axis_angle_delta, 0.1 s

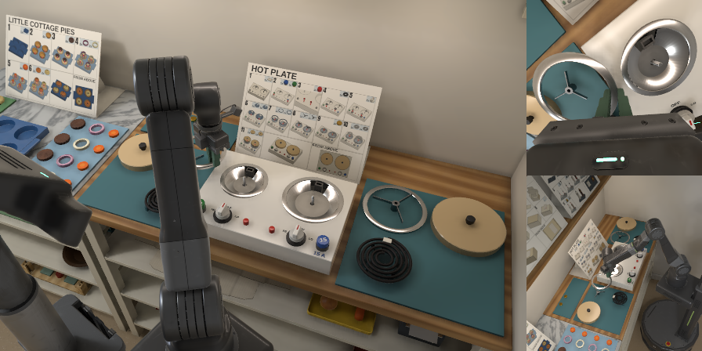R 466 327 113, 0 0 -100, -20 -98 0, 12. Base. Camera -202 -392 1019, 55 44 -71, 62 -79 -1

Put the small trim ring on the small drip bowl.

position: 0.3 -4.9 1.1; rotation: -0.73 0.55 0.40 0.1; gripper: 0.0
